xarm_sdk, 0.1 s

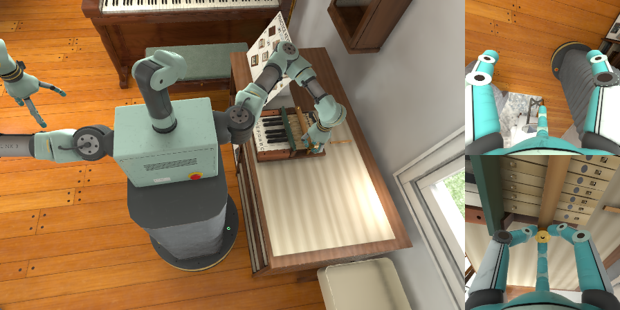R 89 -581 97, 0 0 -100, -37 -93 0, 20, tips 0 -18 146, 16 9 146, -16 9 146. L 289 454 300, 0 0 -100, 64 -77 0, 142, tips 0 82 147, 71 -41 147, -71 -41 147. Base. Camera -415 -82 1082, 46 -13 -88, -18 -98 5
right.set_servo_cartesian([89.0, -581.2, 97.1, -179.9, 0.2, -21.7])
right.set_gripper_position(122)
right.move_thumb(0.0, -17.6, 146.5)
right.move_index(16.2, 8.7, 145.7)
right.move_middle(-16.3, 9.2, 146.4)
left.set_servo_cartesian([289.5, 453.8, 300.2, 180.0, 0.2, 40.1])
left.set_gripper_position(850)
left.move_thumb(0.0, 82.0, 146.6)
left.move_index(71.1, -41.0, 146.5)
left.move_middle(-71.1, -41.0, 146.5)
base.move(0.0, 0.0, 0.0)

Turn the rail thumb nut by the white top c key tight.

right.set_servo_cartesian([88.5, -582.4, 98.3, -180.0, 0.2, -58.7])
right.set_gripper_position(46)
right.move_thumb(0.0, -18.6, 146.5)
right.move_index(17.2, 8.7, 145.7)
right.move_middle(-16.3, 10.2, 146.4)
left.set_servo_cartesian([289.1, 453.7, 300.0, 180.0, 0.2, 40.1])
base.move(-0.1, 0.0, 0.0)
